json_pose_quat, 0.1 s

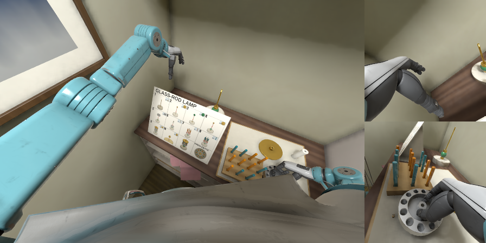R 157 -500 41, -16 38 -91, 92 38 0, 7, tips 15 31 124, 17 61 125, 6 44 67. L 656 -57 356, 10 -11 -99, -80 58 -15, 96, tips 15 12 123, 21 -106 124, 4 -106 125. Base. Camera 99 -10 701, 57 -8 -82, -14 -99 0
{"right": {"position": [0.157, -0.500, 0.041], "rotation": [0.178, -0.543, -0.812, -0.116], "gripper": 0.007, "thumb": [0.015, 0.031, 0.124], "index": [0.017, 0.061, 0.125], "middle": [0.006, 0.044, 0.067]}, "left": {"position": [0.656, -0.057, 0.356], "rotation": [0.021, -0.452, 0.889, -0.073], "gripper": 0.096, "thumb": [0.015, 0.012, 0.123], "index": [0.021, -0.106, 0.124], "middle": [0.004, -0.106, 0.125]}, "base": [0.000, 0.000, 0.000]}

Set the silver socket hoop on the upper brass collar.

{"right": {"position": [0.182, -0.519, 0.062], "rotation": [0.178, -0.545, -0.811, -0.117], "gripper": 0.000, "thumb": [0.017, 0.046, 0.119], "index": [0.018, 0.046, 0.120], "middle": [0.006, 0.044, 0.066]}, "left": {"position": [0.655, -0.057, 0.356]}}
